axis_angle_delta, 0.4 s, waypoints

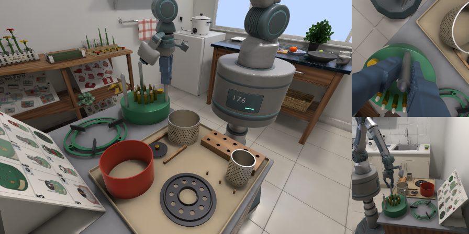R 323 -304 172, 0 0 -100, 98 21 0, 15. Base. Camera 917 19 454, -75 -35 -56, -43 90 2

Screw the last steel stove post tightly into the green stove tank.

position: -0.2 -0.7 0.0; rotation: 0.00 0.00 -1.00 53.3; gripper: 0.9
base: 0.0 0.0 0.0
